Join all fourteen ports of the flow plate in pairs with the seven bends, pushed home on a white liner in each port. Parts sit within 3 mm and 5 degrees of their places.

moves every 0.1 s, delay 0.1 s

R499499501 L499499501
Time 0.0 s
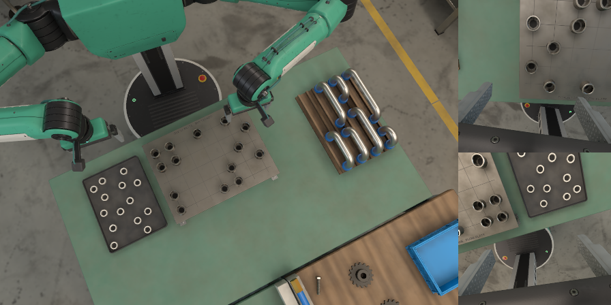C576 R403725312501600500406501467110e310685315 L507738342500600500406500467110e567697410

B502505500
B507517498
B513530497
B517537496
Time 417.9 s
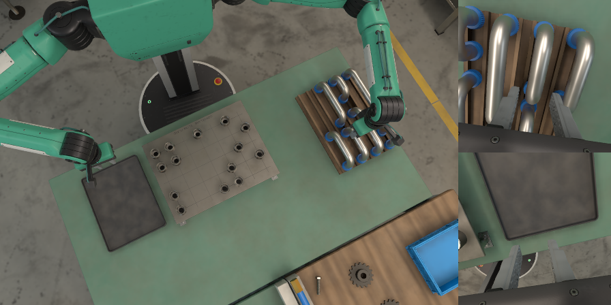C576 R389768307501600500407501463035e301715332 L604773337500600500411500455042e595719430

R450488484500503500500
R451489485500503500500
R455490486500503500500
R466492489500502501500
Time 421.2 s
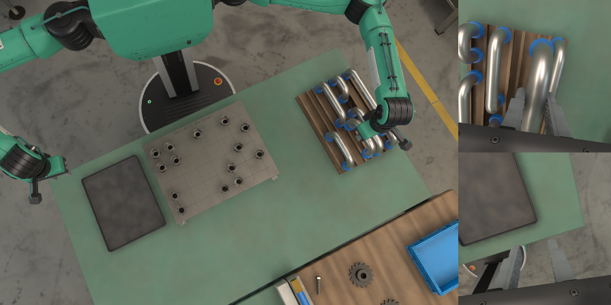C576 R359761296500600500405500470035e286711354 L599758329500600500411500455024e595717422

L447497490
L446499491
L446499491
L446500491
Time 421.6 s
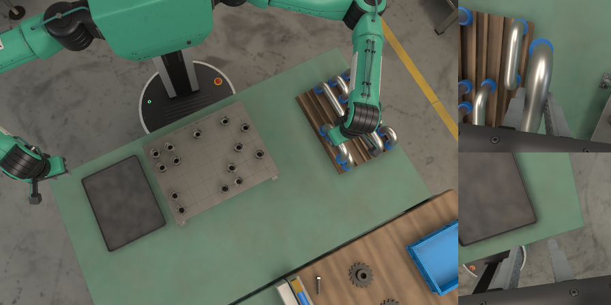C576 R359761296500600501405500470035e286711354 L577758325501600500411500455024e594717416

L446500490e492502472
L446499490
L446499490
L446500491
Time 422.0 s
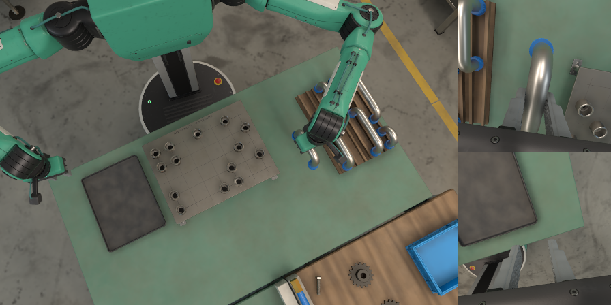C576 R359761296500600501405500470035e286710354 L553758320501600500411500455024e591718405

L447500491
L447499491e483502465
L447499491e480501463
L447499491e478504464
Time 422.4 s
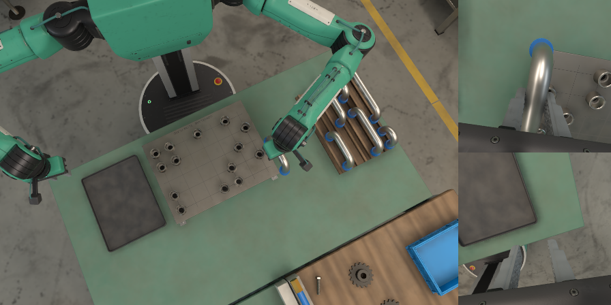C576 R359761296500600501405500470035e286710354 L530758315501600500411500455024e584721390

L447500491e475504463
L446500491500500501500e473501463
L447500491
L447499491
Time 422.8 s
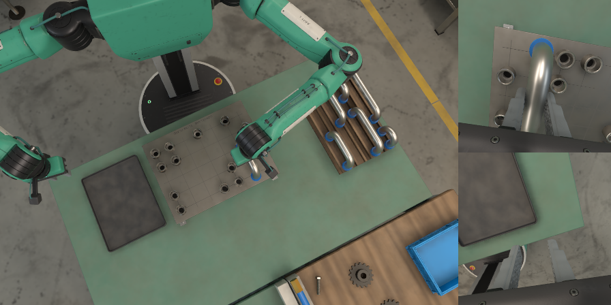C576 R359761296500600501405500470035e286710354 L506759310500600500411500455024e574722374

L447499491
L447499491
L447499491
L448500491
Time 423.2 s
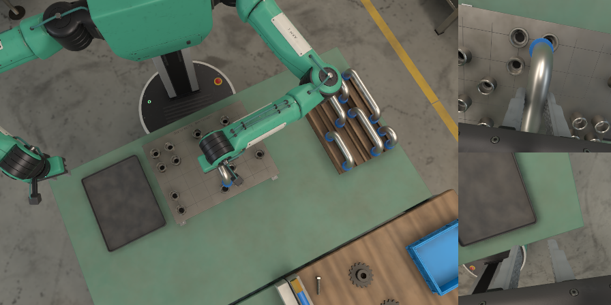C576 R359761296500600501405500470035e286710354 L483760305500600500411500455024e559723359

L448500491e457499473
L448499491e456495475
L448499491
L448500492
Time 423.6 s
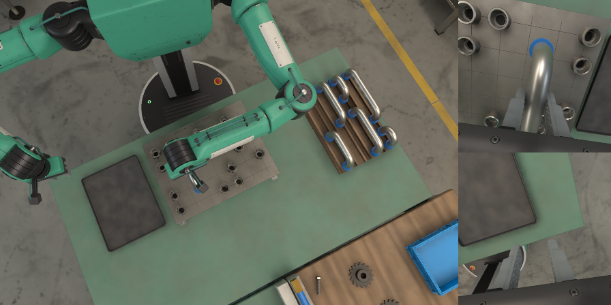C576 R359761296500600501405500470035e286710354 L459760299500600500411501455024e540722347

L452501492
L465502494
L479502497
L492501500
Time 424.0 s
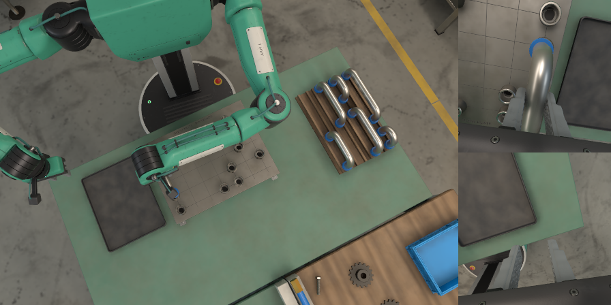C576 R359761296500600501405500470035e286710354 L440762296500600500411500455024e522722340

hold
hold
hold
hold
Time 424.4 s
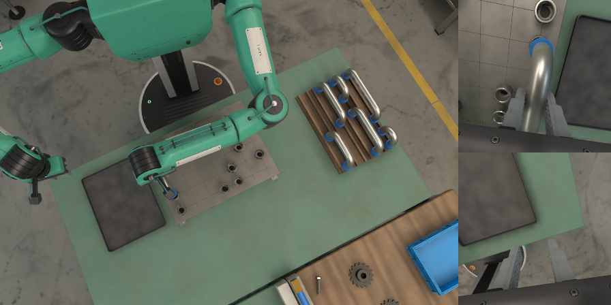C576 R359761296500600500405500470035e286710354 L439762296500600500411500455024e520722339

hold
hold
L502498502
hold
hold
